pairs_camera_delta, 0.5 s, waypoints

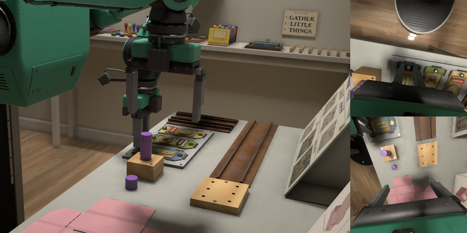R -20 -12 790, -5 96 29, 94 14 -30, 110. L -82 57 1062, -4 96 29, 34 -26 91, 24. Base. Camera 393, 5 -96 -29

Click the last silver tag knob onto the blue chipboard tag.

R: position x=+0 y=+0 z=+0 | L: position x=+23 y=-68 z=+21 rotation rx=-0.6 ry=-0.1 rz=+0.5 grip=+48 | base forward=+0 left=+0 turn_left=+0.0
